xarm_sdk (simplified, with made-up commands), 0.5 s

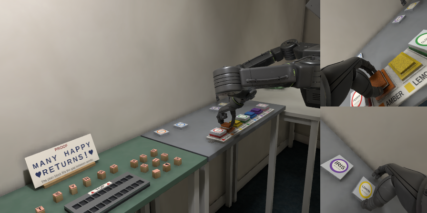R 666 -219 44, 0 0 -100, 100 5 0, 65, tips 12 0 104, 20 78 105, 5 79 105, -9 34 55, -18 33 50. L 437 153 49, 0 0 -100, -100 1 0, 37, tips 13 -14 105, 20 -64 106, 5 -64 105, -9 -36 47, -18 -35 43. Base. Camera -230 1364 555, 64 -71 -29, -75 -66 -5
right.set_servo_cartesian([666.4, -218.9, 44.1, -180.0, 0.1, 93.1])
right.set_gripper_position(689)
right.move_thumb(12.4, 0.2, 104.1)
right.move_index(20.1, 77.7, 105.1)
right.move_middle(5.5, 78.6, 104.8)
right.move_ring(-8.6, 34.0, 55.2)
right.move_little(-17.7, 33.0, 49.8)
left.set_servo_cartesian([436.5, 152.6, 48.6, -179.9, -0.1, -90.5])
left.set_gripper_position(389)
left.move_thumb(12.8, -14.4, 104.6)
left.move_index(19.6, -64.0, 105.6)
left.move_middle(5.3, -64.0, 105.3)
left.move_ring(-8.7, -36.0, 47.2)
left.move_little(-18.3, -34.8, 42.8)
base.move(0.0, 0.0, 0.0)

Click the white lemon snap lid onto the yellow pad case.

right.set_servo_cartesian([666.1, -219.4, 23.8, -180.0, 0.1, 93.1])
right.set_gripper_position(675)
right.move_thumb(12.3, 2.8, 104.1)
right.move_index(20.1, 75.6, 105.1)
right.move_middle(5.5, 77.0, 104.9)
right.move_ring(-8.6, 34.1, 55.3)
right.move_little(-18.3, 33.4, 49.1)
left.set_servo_cartesian([437.8, 153.7, 41.9, -180.0, -0.1, -91.0])
left.set_gripper_position(230)
left.move_thumb(14.6, -34.5, 100.4)
left.move_index(18.8, -54.6, 104.2)
left.move_middle(5.1, -54.6, 103.0)
left.move_ring(-9.0, -35.4, 47.0)
left.move_little(-18.0, -34.8, 42.7)
base.move(0.1, 0.0, 0.0)
